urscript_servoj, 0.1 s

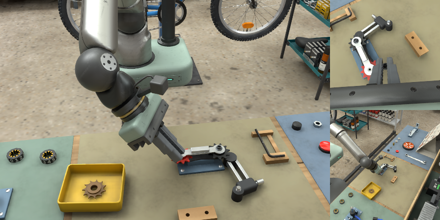R joints 10 35 4 86 -135 -56 -97, 671 60 955, 25 60 -76, 91 -42 -3, 8. Torso joints 439. Base. Camera 1128 -21 1426, -78 10 -62, 13 99 -1
servoj([0.1814, 0.6193, 0.0781, 1.4935, -2.3479, -0.9777, -1.6952])
rq_move(238)
set_torso([0.439])
set_base([0.000, 0.000, 0.0000])

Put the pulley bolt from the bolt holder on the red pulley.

servoj([0.2641, 0.6648, 0.1329, 1.4476, -2.3530, -1.1565, -1.8794])
rq_move(255)
